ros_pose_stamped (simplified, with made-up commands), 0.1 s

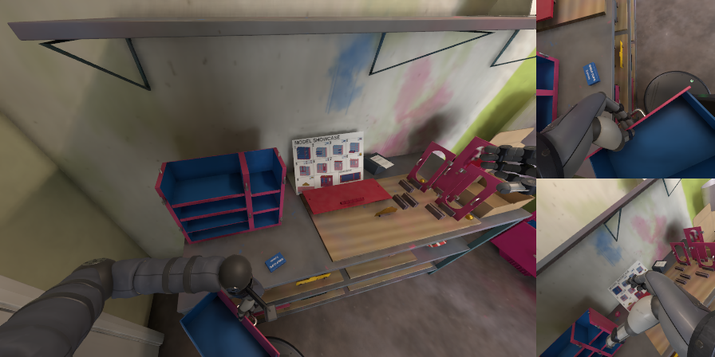R 366 -367 1386, 53 78 -33, 82 -57 -4, 96, tips 15 -12 123, 21 106 124, 4 106 125, -13 107 122, -28 104 102. L 245 74 932, -45 34 -82, -62 55 56, 2, tips 16 -34 124, 23 -51 124, 8 -52 124, -10 -43 56, -22 -42 51. Base. Camera 133 2 1569, 73 2 -68, 3 -100 0
right_pose: {position: {x: 0.3660, y: -0.3670, z: 1.3858}, orientation: {x: -0.727, y: -0.369, z: -0.505, w: 0.283}}
right_gripper: {position: 0.0960}
right_thumb: {thumb_x: 0.0149, thumb_y: -0.0121, thumb_z: 0.1230}
right_index: {index_x: 0.0211, index_y: 0.1056, index_z: 0.1242}
right_middle: {middle_x: 0.0039, middle_y: 0.1063, middle_z: 0.1253}
right_ring: {ring_x: -0.0125, ring_y: 0.1067, ring_z: 0.1216}
right_little: {little_x: -0.0282, little_y: 0.1044, little_z: 0.1022}
left_pose: {position: {x: 0.2451, y: 0.0737, z: 0.9320}, orientation: {x: 0.397, y: -0.869, z: -0.259, w: 0.144}}
left_gripper: {position: 0.0016}
left_thumb: {thumb_x: 0.0158, thumb_y: -0.0345, thumb_z: 0.1236}
left_index: {index_x: 0.0228, index_y: -0.0506, index_z: 0.1238}
left_middle: {middle_x: 0.0085, middle_y: -0.0516, middle_z: 0.1244}
left_ring: {ring_x: -0.0100, ring_y: -0.0432, ring_z: 0.0556}
left_little: {little_x: -0.0219, little_y: -0.0416, little_z: 0.0507}
base: {forward: 0.0000, left: 0.0000, turn_left: 0.000}

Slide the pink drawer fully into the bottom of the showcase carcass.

right_pose: {position: {x: 0.3657, y: -0.3670, z: 1.3859}, orientation: {x: -0.727, y: -0.369, z: -0.505, w: 0.283}}
right_thumb: {thumb_x: 0.0149, thumb_y: -0.0120, thumb_z: 0.1231}
left_pose: {position: {x: 0.2549, y: 0.0837, z: 0.9348}, orientation: {x: 0.326, y: -0.899, z: -0.262, w: 0.126}}
left_gripper: {position: 0.0000}
left_thumb: {thumb_x: 0.0159, thumb_y: -0.0541, thumb_z: 0.1158}
left_index: {index_x: 0.0216, index_y: -0.0454, index_z: 0.1217}
left_middle: {middle_x: 0.0046, middle_y: -0.0388, middle_z: 0.1174}
left_ring: {ring_x: -0.0104, ring_y: -0.0426, ring_z: 0.0557}
left_little: {little_x: -0.0215, little_y: -0.0416, little_z: 0.0507}
base: {forward: 0.0000, left: 0.0000, turn_left: 0.001}
